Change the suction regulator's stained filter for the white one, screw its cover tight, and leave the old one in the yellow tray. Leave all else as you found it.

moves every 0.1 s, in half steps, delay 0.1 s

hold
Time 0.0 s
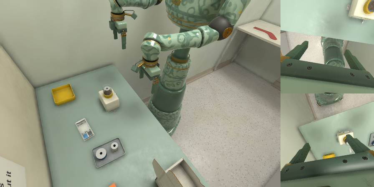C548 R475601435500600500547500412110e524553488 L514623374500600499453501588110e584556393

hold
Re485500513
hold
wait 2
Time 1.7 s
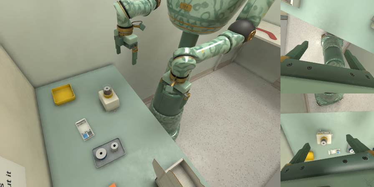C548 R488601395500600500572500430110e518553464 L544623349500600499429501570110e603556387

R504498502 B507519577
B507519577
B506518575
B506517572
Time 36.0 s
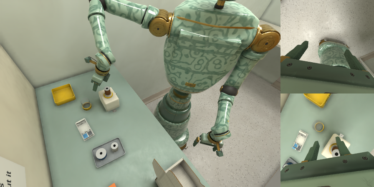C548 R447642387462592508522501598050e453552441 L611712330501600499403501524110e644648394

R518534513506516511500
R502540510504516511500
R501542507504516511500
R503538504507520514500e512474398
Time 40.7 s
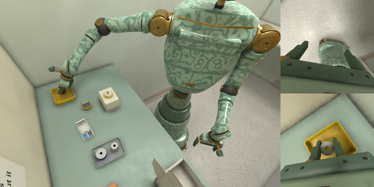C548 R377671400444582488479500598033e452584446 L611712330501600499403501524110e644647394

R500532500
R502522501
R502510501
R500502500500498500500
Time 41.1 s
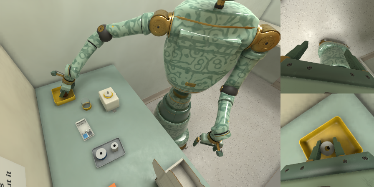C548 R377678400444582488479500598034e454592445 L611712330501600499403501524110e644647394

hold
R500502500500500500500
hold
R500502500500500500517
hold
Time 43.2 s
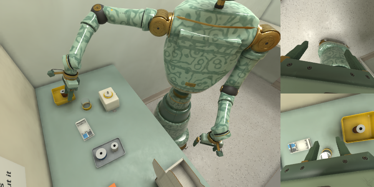C548 R408652373469592477440500580050e451570445 L611712330501600499403501524110e644647394

R585500427509474491500
R586500425509474491500
R586500425509476491500
R585500427508476493500
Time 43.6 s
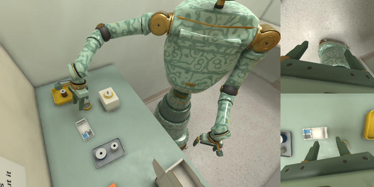C548 R426652356480595478426500567050e453592439 L611712330501600499403501524110e644647394

R584500429510474493500
R584500429510474493500
R584500429510476493500
R584500429511476494500
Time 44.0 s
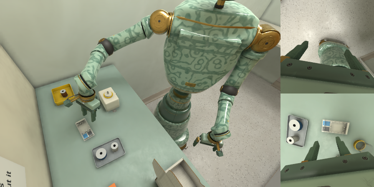C548 R445653340489598482415500552050e458603422 L611712330501600499403501524110e644647394

R586500430511474494500
R585502432511476496500
R580510433511476496500
R570534440511476496500
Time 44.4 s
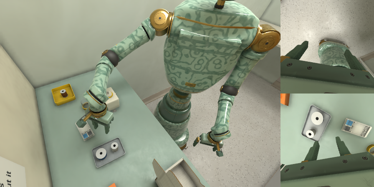C548 R464653324496599489406500535050e467607402 L611712330501600499403501524110e644647394

R557554454511476496500
R535556477510476498500
R514546493510476498500
R502526501505486498500
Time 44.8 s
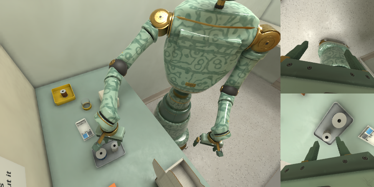C548 R476663314500600498401500517050e479609388 L611712330501600500403501524110e644647394

R499506502500496500500
R499500502
hold
hold
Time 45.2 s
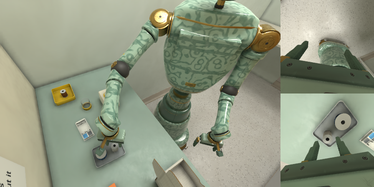C548 R476666314500600500401500510050e481610386 L611712330501600500403501524110e644647394

hold
R499514502
R499532502
R501544503
R501548503
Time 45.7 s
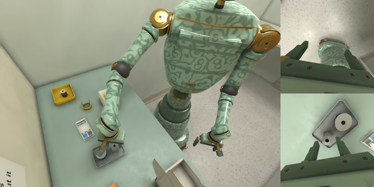C548 R476670314500600500401500510050e481611386 L611712330501600499403501524110e644647394

R501542503
R501528503
R499512502
R499504502
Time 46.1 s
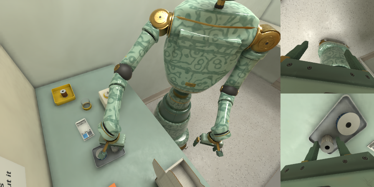C548 R476679314500600500401500510050e484613385 L611712330501600500403501524110e644647394

hold
hold
R500498500500500500480
hold
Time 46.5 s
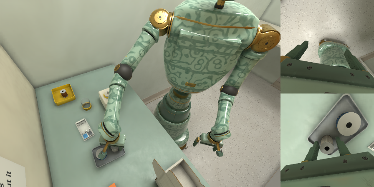C548 R476679315500600500401500510050e484613385 L611712330501600500403501524110e644647394

hold
R502498501500500500495
R502494501
R500476500
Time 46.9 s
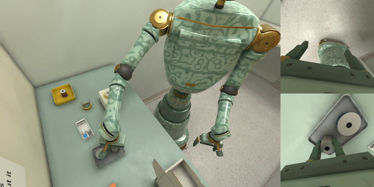C548 R476679314500600500401500510033e484613385 L611712330501600500403501524110e644647394

R499452502
R499424506500498500500
R497406512
R494404528
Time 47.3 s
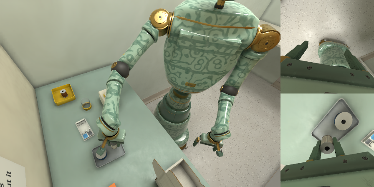C548 R476666315500600500400500510033e480611387 L611712330501600500403501524110e644647394

R489412548
R482434571503498499500
R479456587
R477472597
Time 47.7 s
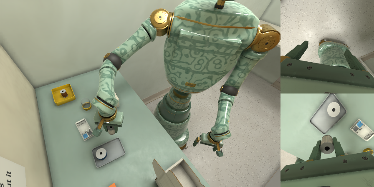C548 R473650327499600500400499509033e470606397 L611712330501600500403501524110e644647394

R476484604
R476490604501498498500
R476490604
R475490605
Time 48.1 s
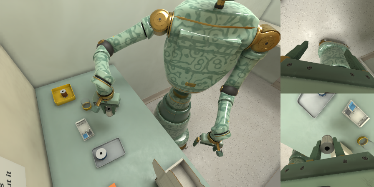C548 R468646349500600499400500508033e458601418 L611712330501600500403501524110e644647394

R475490605
R473490604
R474490603503498499500
R477496597
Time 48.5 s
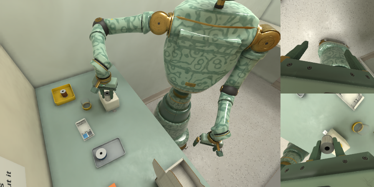C548 R462644372500600500400500507033e451582440 L611712330501600500403501524110e644647394

R479506587
R484518563
R490526535498498499500
R495518515
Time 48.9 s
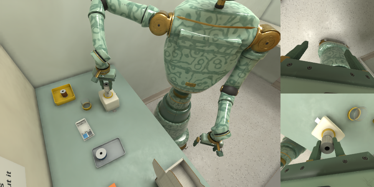C548 R459647388500600500400500506033e453553448 L611712330501600500403501524110e644647394

hold
hold
hold
R500512500
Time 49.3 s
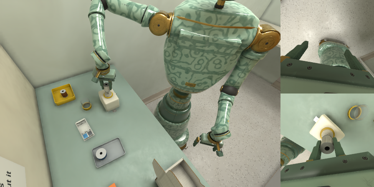C548 R458648389500600500400500505033e453552449 L611712330501600500403501524110e644647394

R501524498
R501526498
R500522500
R500520500
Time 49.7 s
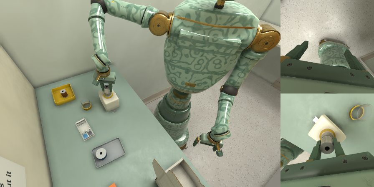C548 R458653389500600500400500505033e453556448 L611712330501600500403501524110e644647394

R500520500
R500512500
hold
hold
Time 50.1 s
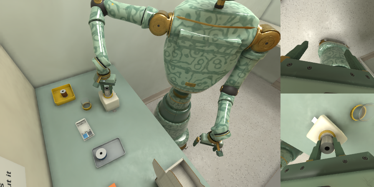C548 R458656389500600500400500505033e452559448 L611712330501600499403501524110e644647394

R500500500501500498517
hold
hold
hold
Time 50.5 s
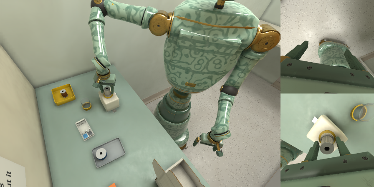C548 R458656389501600500400501505050e452560447 L611712330501600500403501524110e644647394

R502484501499504502500
R500460500499512502500
R490438498500516500500
R475424493501516498500
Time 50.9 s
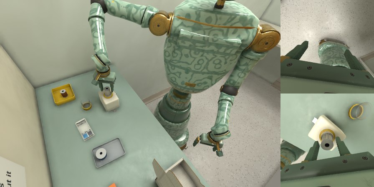C548 R458651389500600500401500511050e453556448 L611712330501600499403501524110e644647394

R449444487500516500513
R419488480502518501500
R404524473500518500500
R404546473500516500500
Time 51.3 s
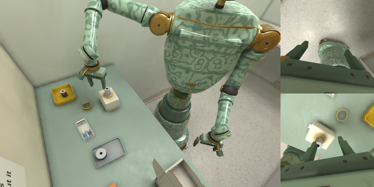C548 R444643385500600500403500524063e454552448 L611712330501600499403501524110e644647394

R414560477500516500500
R424570482499518502500
R444570487501518503500
R470560493501518503500
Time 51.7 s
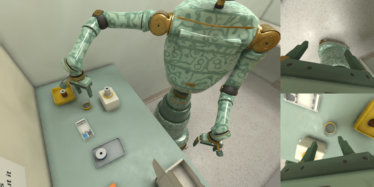C548 R426656380501600500407501537063e451574444 L611712330501600499403501524110e644647394

R488538497501512503500
R496516498
R500504500499502502500
hold
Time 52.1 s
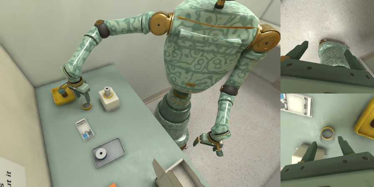C548 R424663379501600500410501543063e452585442 L611712330501600499403501524110e644647394

hold
R500516500500502500500
R500534500500504500500
R502550501500506500500
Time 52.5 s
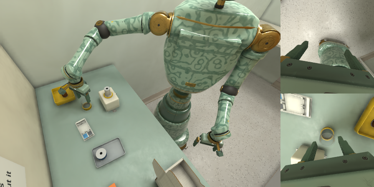C548 R423665380501600500411501545063e452586442 L611712330501600499403501524110e644647394

R501556503499506502500
R502548501499506502500
R502534501500506500500
R500516500
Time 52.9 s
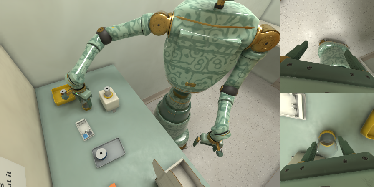C548 R424676380501600500413500549063e454594440 L611712330501600499403501524110e644647394

R500504500
hold
hold
R500498500500500500460
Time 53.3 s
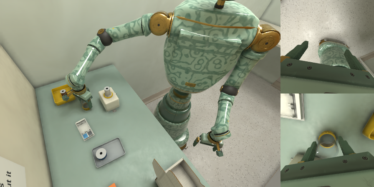C548 R424678380501600500413501550063e454595439 L611712330501600499403501524110e644647394

R500498500500500500460
R500498500500500500460
R502500501500500500490
R502496501500498500490
